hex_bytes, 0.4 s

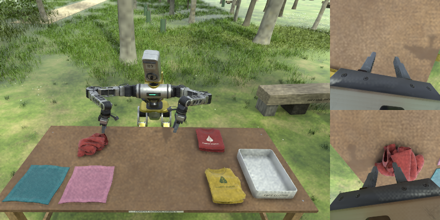R -428 949 1185, -21 98 -1, 1 -1 -100, 42. L 85 863 1097, -28 95 -16, -2 16 99, 51. Base. Camera 1803, 1 54 84, 100 -2 0

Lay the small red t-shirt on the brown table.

8497E1A108008008009E0800800800800800800894800800800
